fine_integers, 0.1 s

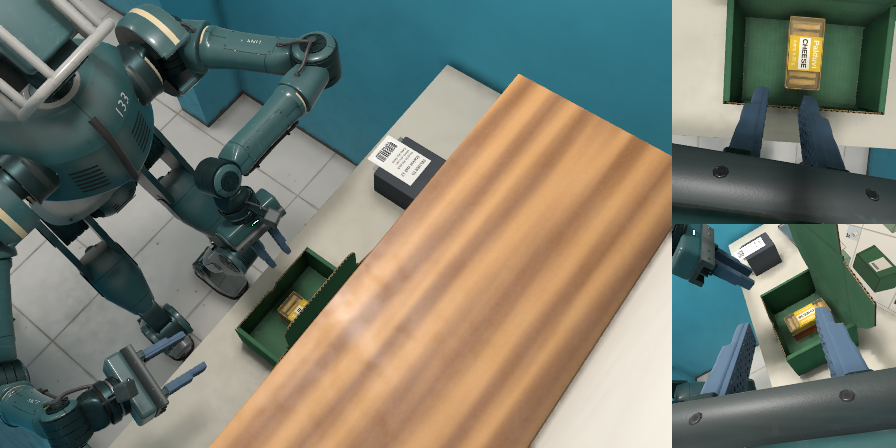R 499 -187 272, 17 92 -36, 96 -24 -16, 51. L 465 55 191, 46 1 -89, -12 -99 -8, 26. Base. Camera 936 -243 1362, -32 31 -89, 78 63 -6
49855,-18711,27204,-17115,-11968,-10189,5084,46488,5521,19102,-30014,2154,-7215,2624,0,0,0

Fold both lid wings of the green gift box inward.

50929,-17741,26825,-17817,-13189,-9411,2634,47540,6797,20292,-29931,4569,-6751,2624,17,27,-1
